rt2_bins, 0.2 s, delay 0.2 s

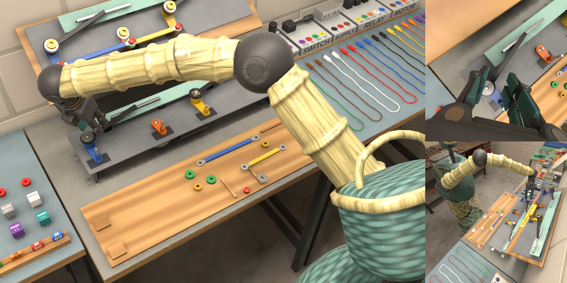R 881 95 163, 19 -33 -93, -87 -50 0, 38. Camera -17 416 1120, 51 -42 -75, -61 -79 3

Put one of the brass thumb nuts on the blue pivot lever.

0 95 107 126 138 131 113 168
